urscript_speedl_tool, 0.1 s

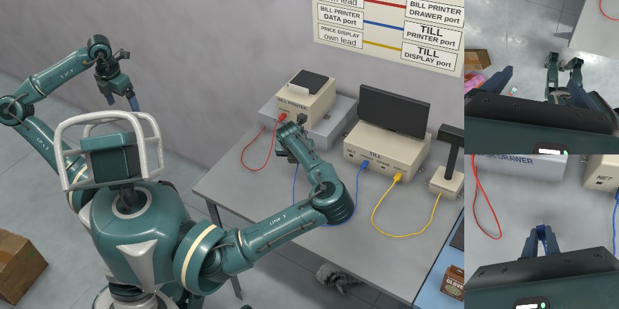R 37 1091 1063, 11 90 43, 97 0 -23, 16. L -478 854 1135, 0 100 0, 78 0 -62, 110. Base. Camera 1197, -11 70 71, 99 16 0

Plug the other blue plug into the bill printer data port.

speedl(in_tool([0.188, -0.117, 0.056, -0.34, 0.01, 0.72]), a=5) # right
rq_move(255) # right
speedl(in_tool([0.000, 0.000, 0.000, 0.00, 0.00, 0.00]), a=5) # left
rq_move(0) # left
set_base([0.000, 0.000, 0.00])
